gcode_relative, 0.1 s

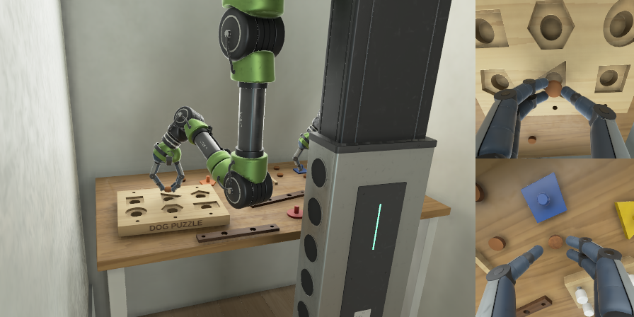R 544 -217 41, 0 0 -100, -29 -96 0, 35, tips 0 -27 145, 12 25 147, -12 25 147. L 390 382 75, 0 0 -100, 14 99 0, 18, tips 0 18 145, 12 -18 147, -12 -16 146. Base. Camera -799 534 563, 90 -30 -31, -30 -95 4

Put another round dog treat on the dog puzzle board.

T1 G91 G1 X0.1 Y-0.1 Z-5.3
T2 G91 G1 X-0.4 Y0.1 Z-4.8 A0.0 B0.0 C0.0 S3.8
